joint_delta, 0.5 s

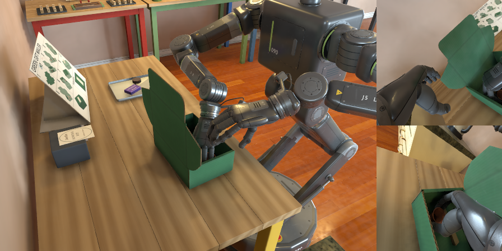R joints 70 15 -91 100 43 -58 44, 417 105 815, 0 0 -100, 64 77 0, 34, tips 15 21 124, 24 69 125, 6 71 125, -10 43 56, -22 42 51. L joints 85 82 -83 133 46 -42 51, 452 248 1010, 37 -14 -92, -86 31 -40, 73, tips 15 -3 124, 21 -91 126, 4 -91 125, -13 -91 122, -27 -92 108. Torso joints 278. Base. Camera 783 714 1463, -35 -73 -59, -90 43 -1

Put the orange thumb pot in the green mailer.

R499501500499499501499508t500495500i500507500m500506500r500500500l500500500 L500500500500500500500499t500500500i500500500m500500500r500500500l500499500 B500500500
